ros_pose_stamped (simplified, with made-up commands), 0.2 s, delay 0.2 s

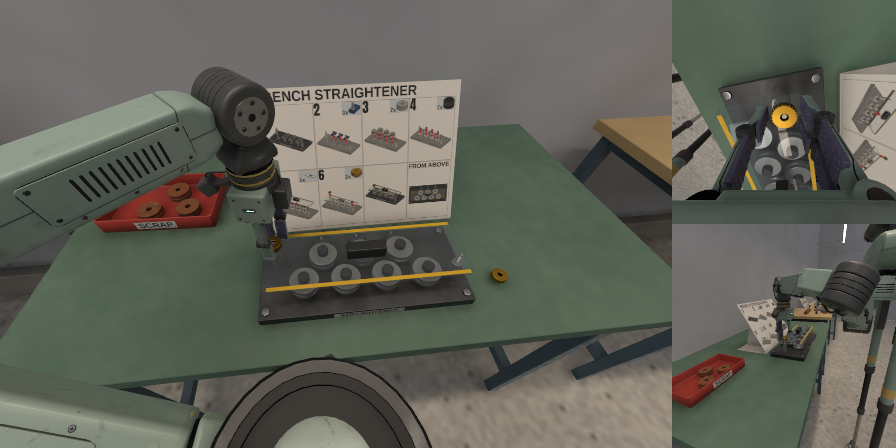R 551 68 105, 0 0 -100, 98 -21 0, 38. Base. Head -7 49. Camera 234 -9 497, 66 -8 -75, -12 -99 0
pose: {position: {x: 0.5508, y: 0.0681, z: 0.1046}, orientation: {x: 0.778, y: 0.628, z: 0.001, w: 0.000}}
gripper: {position: 0.0379}
base: {forward: 0.0000, left: 0.0000, turn_left: 0.000}
head: {pan: -0.120, tilt: 0.848}

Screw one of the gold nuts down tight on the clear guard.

pose: {position: {x: 0.5505, y: 0.0684, z: 0.1045}, orientation: {x: 0.739, y: 0.674, z: 0.001, w: 0.000}}
gripper: {position: 0.0179}
base: {forward: 0.0000, left: 0.0001, turn_left: 0.000}
